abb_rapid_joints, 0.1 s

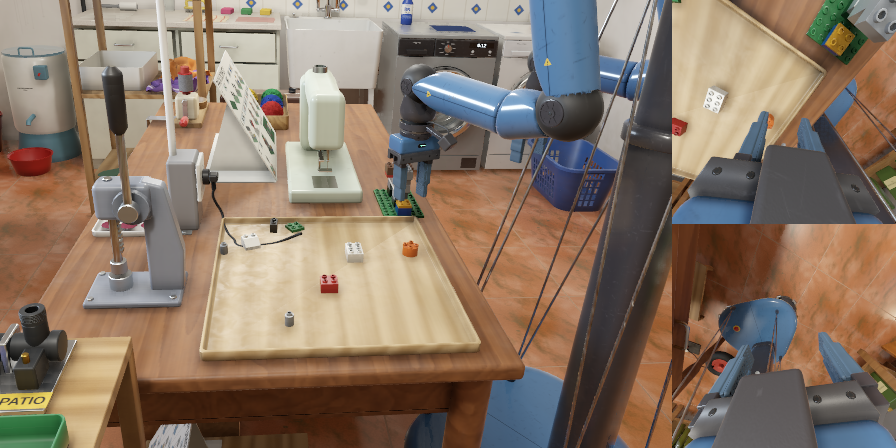R joints 2 -29 121 0 -91 -2, 253 -222 882, 0 0 -100, 0 -100 0, 94. L joints -5 -25 117 0 -92 -11, 276 196 877, 0 -1 -100, -29 -96 1, 44. Torso joints 805. Base. Camera -458 1115 1353, 65 -63 -43, -68 -73 4
T_ROB_R: MoveAbsJ [2.2,-29.4,120.6,0.0,-91.2,-2.2], vmax, fine, tool0;
T_ROB_R: g_MoveTo 94.0;
T_ROB_L: MoveAbsJ [-5.5,-25.3,117.5,0.3,-92.4,-11.3], vmax, fine, tool0;
T_ROB_L: g_MoveTo 43.7;
Set_torso [805.3];
Set_base [0.0,0.0,0.0];

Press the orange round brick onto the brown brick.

T_ROB_L: MoveAbsJ [4.0,-30.4,115.5,-0.1,-85.1,-14.5], vmax, fine, tool0;
Set_base [0.0,-0.2,0.0];
